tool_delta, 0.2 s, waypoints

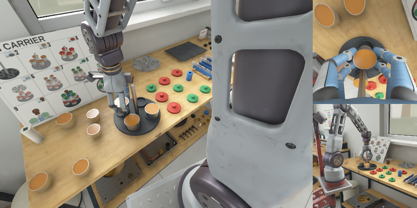R -134 388 357, 0 100 0, -3 0 100, 36, tips 19 -26 146, 18 26 146, -18 26 146, -18 -26 146. Base. Camera 462, 0 74 67, 100 0 0

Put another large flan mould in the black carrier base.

R508503508500499498486t499510497i500484495m500484495r500516495 B500500500
